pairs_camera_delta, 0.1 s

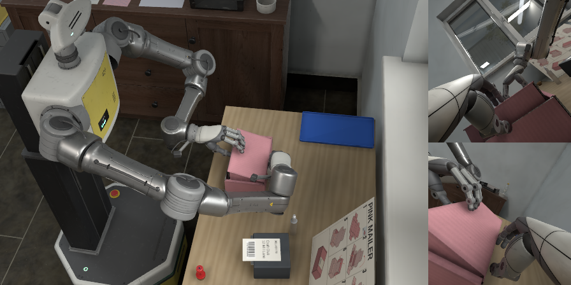R 198 100 1824, -8 42 91, 20 -88 42, 41, tips 14 22 134, 25 79 136, 7 80 135, -12 80 131. L 73 32 1839, 75 52 41, -64 40 66, 41, tips 14 -22 135, 25 -79 136, 6 -79 135, -11 -79 131. Base. Camera 2259, -6 -65 -76

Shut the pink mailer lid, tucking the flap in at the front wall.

R: position x=-1 y=+0 z=+1 rotation rx=+0.0 ry=-0.2 rz=-0.2 grip=-9 thumb thumb_x=+1 thumb_y=+4 thumb_z=+0 index index_x=+0 index_y=-6 index_z=+0 middle middle_x=+0 middle_y=-4 middle_z=+1 ring ring_x=+0 ring_y=-5 ring_z=+0 | L: position x=+0 y=-3 z=-3 rotation rx=+1.7 ry=-5.7 rz=+5.4 grip=-1 thumb thumb_x=+1 thumb_y=-2 thumb_z=+0 index index_x=+0 index_y=+0 index_z=+0 middle middle_x=+0 middle_y=-1 middle_z=+0 | base forward=+0 left=+0 turn_left=+0.0
